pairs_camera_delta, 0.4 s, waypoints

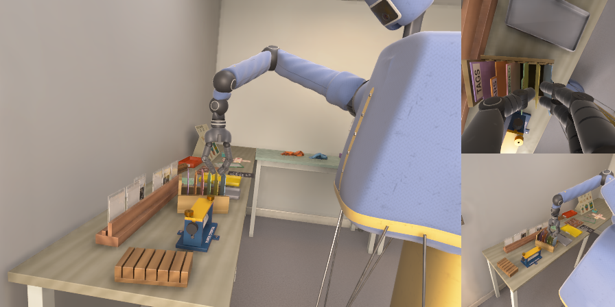R -56 67 1104, -3 98 18, 98 0 19, 7, tips 0 -16 176, 15 13 178, -15 13 178. Camera 428, 9 -98 -17

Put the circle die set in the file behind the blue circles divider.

position x=+0 y=-1 z=+0 rotation rx=+0.1 ry=+0.1 rz=-0.8 grip=+3 thumb thumb_x=+0 thumb_y=-3 thumb_z=+0 index index_x=+0 index_y=+5 index_z=+0 middle middle_x=+0 middle_y=+4 middle_z=+0
